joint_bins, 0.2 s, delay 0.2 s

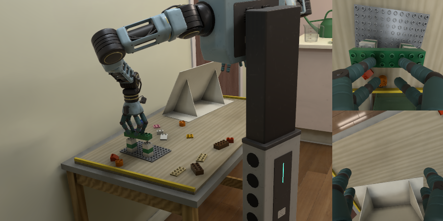R joints 71 82 -84 130 79 -82 -41, 352 -298 1048, 0 0 -100, 0 100 0, 112, tips 19 -66 131, 19 66 131, -19 66 131, -19 -66 131. L joints 62 74 -104 114 -117 57 -111, 341 319 889, 0 0 -100, -94 -33 0, 35, tips 18 25 131, 19 -26 131, -19 -20 130, -19 19 130. Torso joints 850. Base. Camera -916 1060 1465, 77 -55 -32, -60 -79 -7

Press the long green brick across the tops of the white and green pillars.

128 128 128 128 128 128 128 255 128 128 128 128 128 128 128 128 128 128 128 128 128 128 128 128 126 128 128 45 128 127 127 128 129 128 128 129 127 128 127 127 128 128 128 128
